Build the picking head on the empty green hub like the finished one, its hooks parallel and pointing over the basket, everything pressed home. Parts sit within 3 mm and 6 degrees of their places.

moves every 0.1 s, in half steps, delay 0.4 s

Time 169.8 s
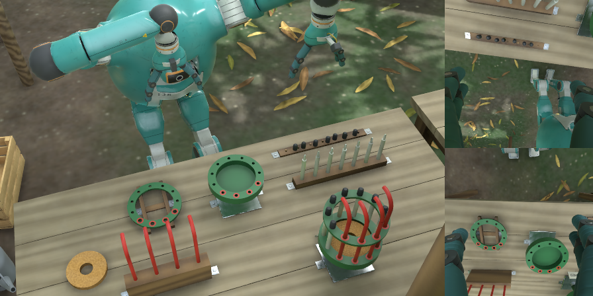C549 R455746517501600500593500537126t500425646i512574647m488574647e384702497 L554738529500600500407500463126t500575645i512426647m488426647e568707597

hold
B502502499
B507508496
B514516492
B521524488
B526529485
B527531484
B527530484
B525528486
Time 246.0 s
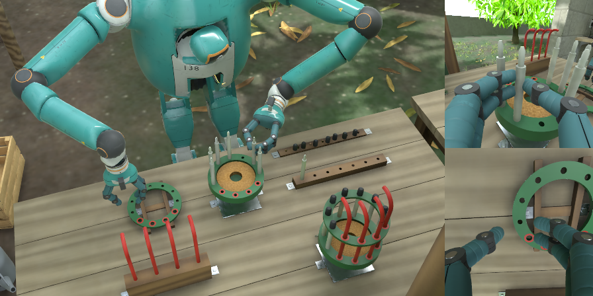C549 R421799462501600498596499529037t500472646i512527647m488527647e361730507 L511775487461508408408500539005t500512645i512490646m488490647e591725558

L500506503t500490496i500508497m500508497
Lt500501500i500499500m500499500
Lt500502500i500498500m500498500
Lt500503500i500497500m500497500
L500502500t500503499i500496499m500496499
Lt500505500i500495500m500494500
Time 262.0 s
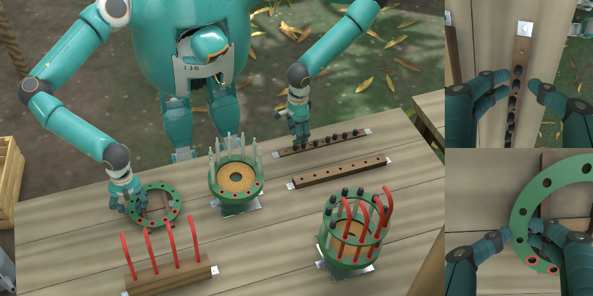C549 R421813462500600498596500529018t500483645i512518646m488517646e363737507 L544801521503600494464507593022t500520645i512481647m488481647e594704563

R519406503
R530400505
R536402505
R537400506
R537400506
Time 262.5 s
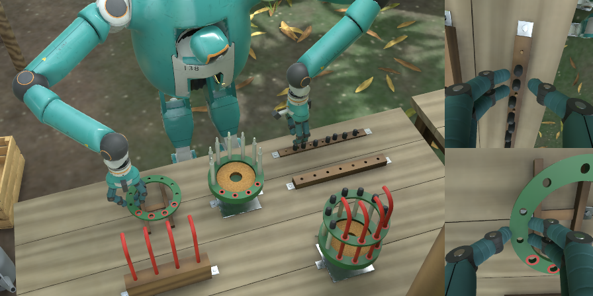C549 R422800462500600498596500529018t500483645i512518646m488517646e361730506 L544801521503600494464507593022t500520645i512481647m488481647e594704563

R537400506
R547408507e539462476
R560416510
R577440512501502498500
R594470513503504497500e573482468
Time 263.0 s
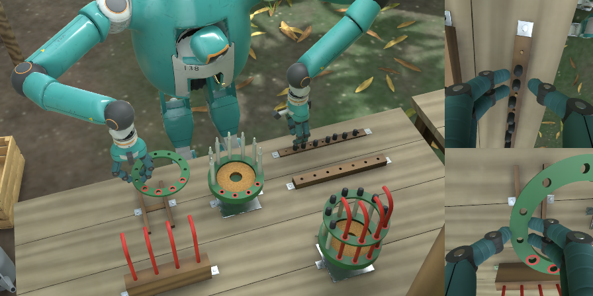C549 R431773464500600498596500529018t500483645i512518646m488517646e366721502 L544801521503600494464507593022t500520645i512481647m488481647e594704563

R603490515501504496500e577480469
R606496515500504497500e582488473 L500500500
R603504515501504496500
R604500514500504494500
R589508514
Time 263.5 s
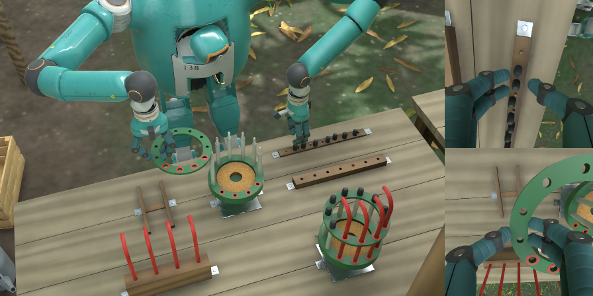C549 R449755467501600499596499528018t500483645i512518646m488517646e380714494 L544801521503600494464506593022t500520645i512481647m488481647e594704563

R563518510
R536516505
R514508502
hold
hold
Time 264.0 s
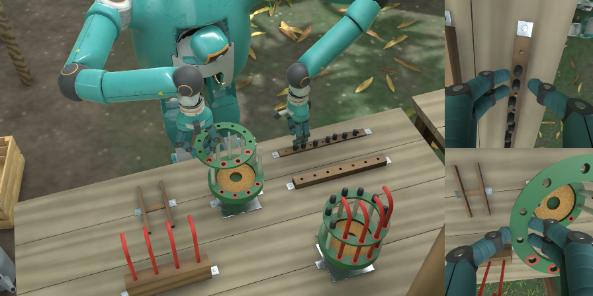C549 R476755471504600499597496524018t500483645i512518646m488517646e403713489 L544801521503600494464507593022t500520645i512481647m488481647e594704563

R500506500501502498500
R500514500
R500516500
R499514502
R499512502
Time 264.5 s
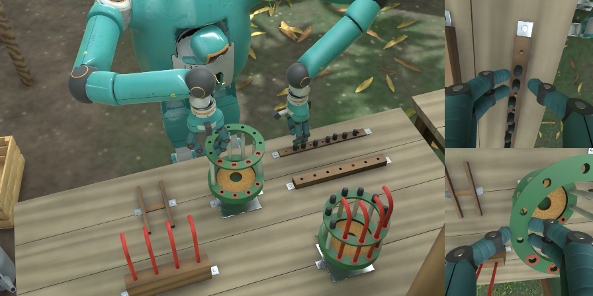C549 R481758471504600499597496524018t500483645i512518646m488517646e407714488 L544801521503600494464507593022t500520645i512481647m488481647e594704563

R500514500
R500516500
R500518500
R500520500t500527487m500476490
R500522500
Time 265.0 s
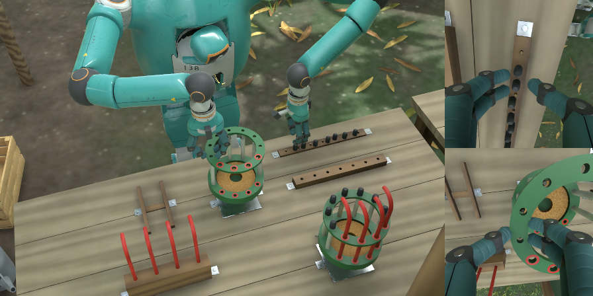C549 R481761471505600499597496524018t500483645i512518646m488517646e406716488 L544801521503600494464507593022t500520645i512481647m488481647e594704563

R500514500
hold
hold
Rt500521491i500482493m500482493 L501514498
Rt500507497i500494498m500494498 L501530498
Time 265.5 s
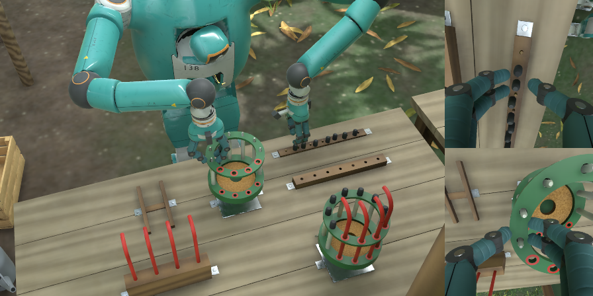C549 R481766471505600499597496523018t500483645i512518646m488517647e406719488 L544801521503600494464507593022t500520645i512481647m488481647e594704563

Rt500499500i500501500m500501500 L501538498
Rt500498500i500502500m500502500 L501536498t500496500i500504500m500505500
R500488500t500497500i500503500m500503500 L500532500t500495500i500505500m500506500
R500472500t500497500i500504500m500504500 L500526500t500495500i500505500
R500454500t500493500i500507500m500507500 L500514500t500495500i500505500m500505500
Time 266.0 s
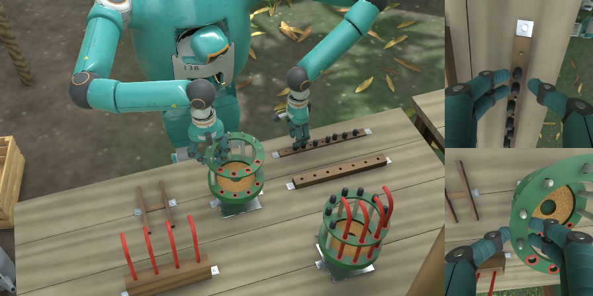C549 R481766471505600499597495524019t500482645i512519646m488518647e406719489 L544806521503600494464506593022t500520645i512481647m488481647e594706562

R500446500i500504500 L500506500t500498499i500502499m500502499
R500450500m500504500e503468500 Lt500495498i500504498m500505498
R500464500e502474501 L500500500t500499500i500501500m500502500
R500482500 Lt500496499i500503499m500503499
Lt500496499i500503499m500503499
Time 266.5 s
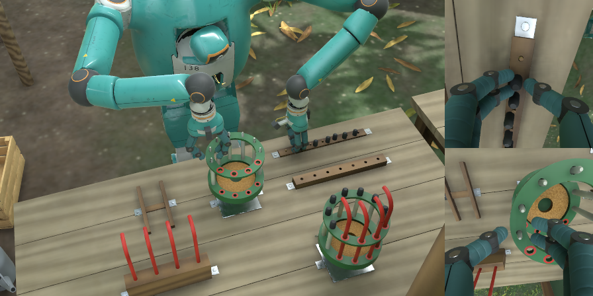C549 R481760471505600499597495524031t500476645i512525647m488524647e406717488 L544812521503600494464507593010t500514645i512487647m488487647e593711560

hold
R500500500 Lm500503499
Ri500501500
Rt500493503i500507502m500507502
Rt500479505i500523504m500522504
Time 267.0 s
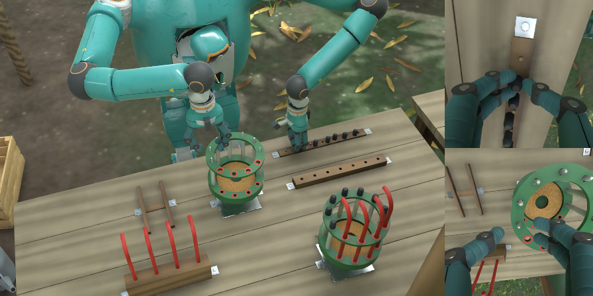C549 R481753471505600499597495523036t500473645i512526647m488526647e407712488 L544812521503600494464507593005t500512645i512489646m488490646e593711560

Rt500466503i500538502m500536502
Rt500462498i500539498m500536498
Ri500528496m500529496
Rt500482496
hold
hold
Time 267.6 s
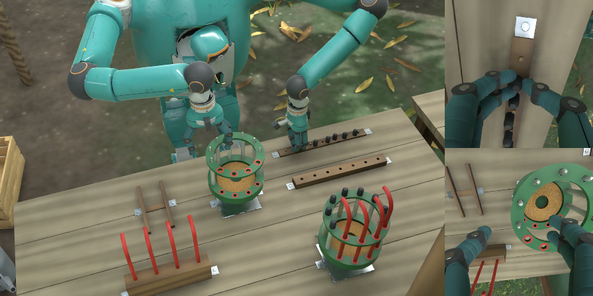C549 R481753471505600499597495524087t500448650i512553651m488552651e407712488 L544812521503600494464507593005t500512645i512489646m488490646e593711560

Rt500499500
R496500499t500505500i500496500m500496500 L500496500
R477494493t500513500i500489500m500488500 L500478500
R456488486497504497500i500489500 L498454499e503466508
R444484486482516487500t500510499i500490499m500490499 L491430492e499454507
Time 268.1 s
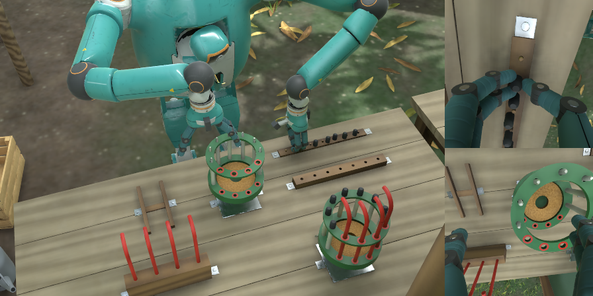C549 R481753471505600499597495524126t500424646i512573647m488574647e407712488 L544812521503600494464507593005t500512645i512489646m488490646e593711560

R438484486467530477500t500507499i500490499m500490499 L483418483e495452503
R440482487465540467500t500506500i500489500m500489500 L471410469e485452490
R445488490469544462500t500505500i500488500m500488500 L461416463502500501500e477458477
R448490487474544459500t500506500i500488498m500488499 L456418456
R447486485478546455500t500507500i500488494m500488495 L456414453
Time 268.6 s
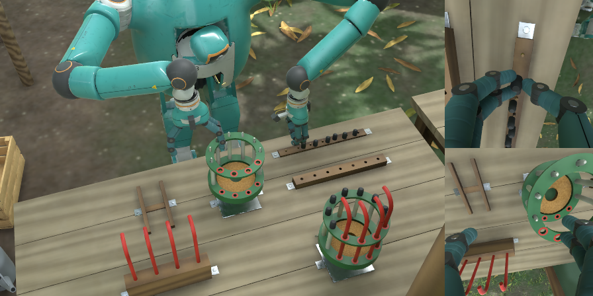C549 R472751468511599490598491516105t500439646i512560647m488560647e397711489 L543801520503600494464507593005t500512645i512489646m488490646e593705562

R439488484484546454500t500508500i500487489m500488490 L455416458
R438486483487546454500t500509499i500487486m500487485 L455416458
R440488480492546451500t500509496i500489489m500489488 L456418453
R443492477496544449500t500509492i500490494m500490493 L455420451500498500500e457464468
R446494471501540448500t500509489i500491498m500490498 L456428444500490500500e449466464
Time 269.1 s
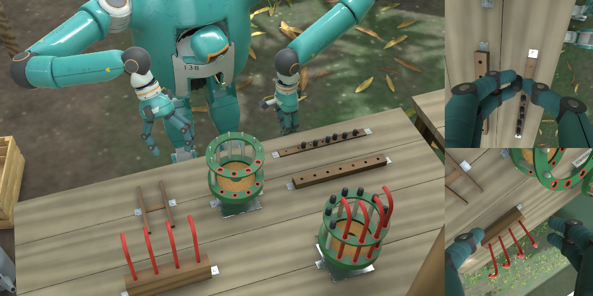C549 R457747464534583456588455483077t500448646i512541643m488542644e368713501 L533778509502600494464506593005t500512645i512489646m488490646e587694557

R445496466502540446500t500512488i500495500m500495500 L459442438500482500500
R442502457506538444500t500511491i500495500m500495500 L469464436500474500500
R443508450510534443500t500509495m500497500 L477484438500468500500
R448512444514530441500t500506498 L483496440498464499500i500502500m500503499
R456516441516524439500t500505500 L486504446498466499500
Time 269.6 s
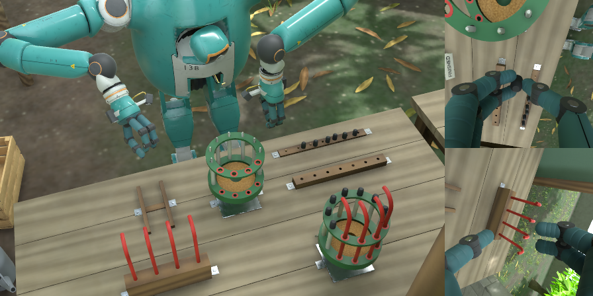C549 R442743457546562437546422457045t500462636i512525631m488525631e346710520 L520757496502600495460506591005t500512645i512489646m488490646e576685548

R463522439518520439500t500505500 L486520458500480500500
R469526438520514440500t500505499i500498499m500498499 L488530471500492500500
R478522449518508452500t500500499i500499500m500499500 L495522485
R487516463513504464500t500501499i500498499m500498499
R494514471511502469500t500500501i500501501m500501501 L500500500
